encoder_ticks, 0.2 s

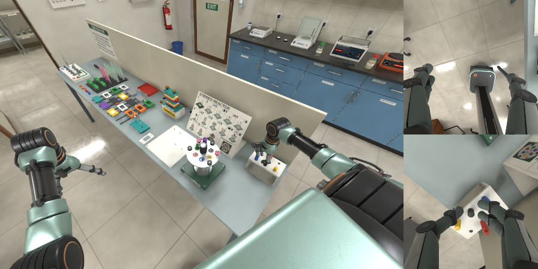R joints -7 54 85 53 -77 17, 399 -547 199, 6 -2 -100, 93 -35 6, 24, tips 0 -22 145, 12 20 147, -12 20 147. L joints 39 -2 73 -2 -112 91, 602 217 322, 0 0 -100, 0 -100 0, 126, tips 0 75 145, 12 -74 147, -12 -74 147. Torso joints 933. Base. Head -29 47. Camera 122 -41 908, 59 -33 -74, -49 -87 0
1970,2658,3018,2652,1174,2243,24,0,-22,145,12,20,147,-12,20,147,2493,2020,2877,2026,777,3081,126,0,75,145,12,-74,147,-12,-74,147,933,0,0,2048,1716,2587

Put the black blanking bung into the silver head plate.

1979,2647,2924,2652,1219,2305,25,0,-21,145,12,20,147,-12,20,147,2493,2020,2876,2026,778,3081,126,0,75,145,12,-74,147,-12,-74,147,933,0,0,2048,1715,2587
